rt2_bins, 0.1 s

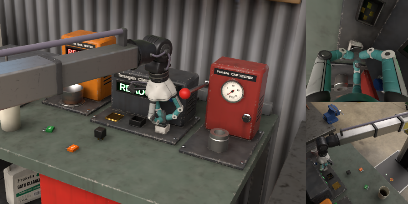R 902 -252 953, 20 -6 -98, 96 -20 21, 15, tips 0 -16 132, 14 6 132, -13 8 132. Camera -160 -728 1504, 83 40 -39, 45 -89 5

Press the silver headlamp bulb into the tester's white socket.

0 128 128 128 128 128 128 218 128 126 128 130 129 128 126 129 128
